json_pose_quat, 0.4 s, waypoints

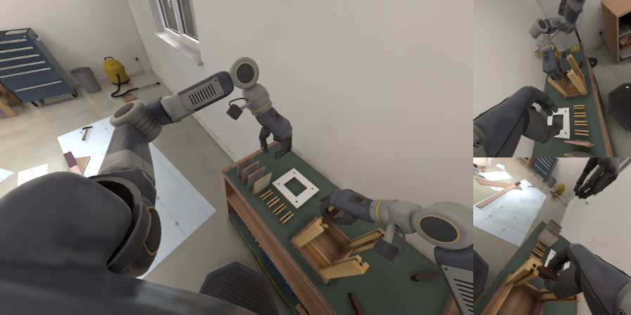R 383 -157 265, 0 1 -100, 52 85 1, 11, tips 14 33 124, 23 59 125, 6 60 125, -10 43 56, -22 42 51. L 454 70 387, 0 0 -100, 4 100 0, 20, tips 15 -29 124, 23 -64 125, 6 -64 125, -10 -41 66, -22 -39 60. Base. Camera 104 32 753, 59 27 -76, 41 -91 0
{"right": {"position": [0.383, -0.157, 0.265], "rotation": [0.001, 0.272, 0.962, 0.004], "gripper": 0.011, "thumb": [0.014, 0.033, 0.124], "index": [0.023, 0.059, 0.125], "middle": [0.006, 0.060, 0.125], "ring": [-0.010, 0.043, 0.056], "little": [-0.022, 0.042, 0.051]}, "left": {"position": [0.454, 0.070, 0.387], "rotation": [0.001, -0.021, -1.000, 0.001], "gripper": 0.020, "thumb": [0.015, -0.029, 0.124], "index": [0.023, -0.064, 0.125], "middle": [0.006, -0.064, 0.125], "ring": [-0.010, -0.041, 0.066], "little": [-0.022, -0.039, 0.060]}, "base": [0.000, 0.000, 0.000]}

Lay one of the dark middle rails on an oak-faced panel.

{"right": {"position": [0.383, -0.157, 0.203], "rotation": [0.004, 0.272, 0.962, 0.007], "gripper": 0.000, "thumb": [0.016, 0.048, 0.119], "index": [0.023, 0.052, 0.123], "middle": [0.005, 0.053, 0.122], "ring": [-0.011, 0.042, 0.056], "little": [-0.021, 0.042, 0.051]}, "left": {"position": [0.455, 0.070, 0.387], "little": [-0.021, -0.039, 0.060]}}
